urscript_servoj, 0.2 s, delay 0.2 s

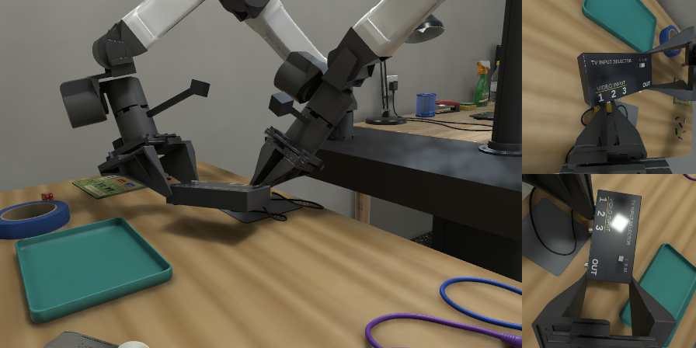R joints -6 46 80 62 65 50, 454 -238 63, -8 44 -89, 85 49 17, 69. L joints 68 46 86 15 112 -91, 366 -165 59, 54 -31 -78, 30 -80 52, 10. Camera 686 341 243, -53 -81 -26, -83 56 -4
servoj([-0.1064, 0.7959, 1.3968, 1.0885, 1.1275, 0.8721]) # right
rq_move(19) # right
servoj([1.1803, 0.8091, 1.5065, 0.2696, 1.9625, -1.5958]) # left
rq_move(222) # left

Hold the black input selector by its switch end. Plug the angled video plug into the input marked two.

servoj([-0.1064, 0.7959, 1.3907, 1.0979, 1.1276, 0.8720]) # right
rq_move(53) # right
servoj([1.1803, 0.9168, 1.2017, 0.6500, 1.9627, -1.5543]) # left
rq_move(255) # left
